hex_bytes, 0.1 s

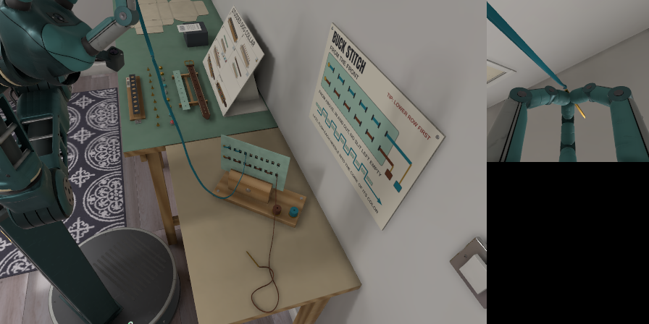R -119 94 359, 66 -72 22, -74 -57 35, 0, tips 0 -5 138, 10 6 137, -6 3 138. Base. Camera 889, 3 74 67, 100 -4 0

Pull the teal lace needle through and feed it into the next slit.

8E171E74B8608957C9F60800800800800800800800800800800800800
